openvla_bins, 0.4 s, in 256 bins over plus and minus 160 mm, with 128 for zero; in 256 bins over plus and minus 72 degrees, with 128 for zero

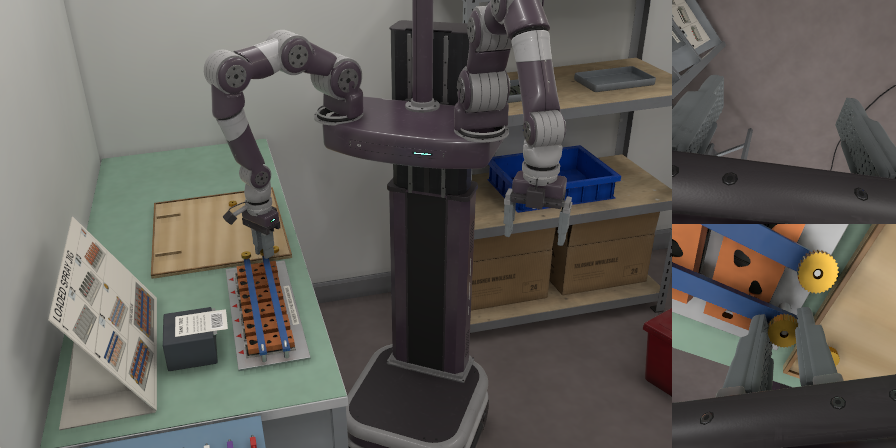R -189 71 1927, 6 88 48, -73 -29 62, 23. L 401 18 1464, 5 88 48, 91 16 -39, 94. Base. Camera 1031, -5 -88 -48

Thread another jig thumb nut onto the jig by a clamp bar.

128 128 128 128 128 128 91 128 128 128 128 128 128 255 128 128 128
